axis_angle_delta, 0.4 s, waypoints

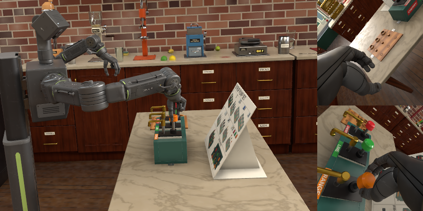R 514 -358 974, -4 1 -100, 61 79 -2, 28, tips 12 18 104, 20 58 105, 5 58 105, -8 36 47, -18 35 42. L 391 332 1052, 1 0 -100, -85 52 0, 33, tips 12 -17 105, 20 -62 105, 5 -62 105, -8 -34 55, -18 -33 50. Base. Camera 19 -1919 1448, 26 93 -25, 96 -28 -5

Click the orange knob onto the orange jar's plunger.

right position: 0.0 0.0 -0.4; rotation: 0.02 -0.57 -0.82 0.1; gripper: 1.2; thumb: 0.2 2.0 -0.5; index: -0.1 -1.1 -0.3; middle: 0.0 -0.9 -0.3; ring: 0.0 0.0 0.0; little: 0.1 -0.1 0.1
left gripper: 3.2; thumb: 0.0 0.0 0.0; ring: 0.0 0.0 -0.1; little: 0.1 0.0 -0.1
base: 0.0 0.0 0.0
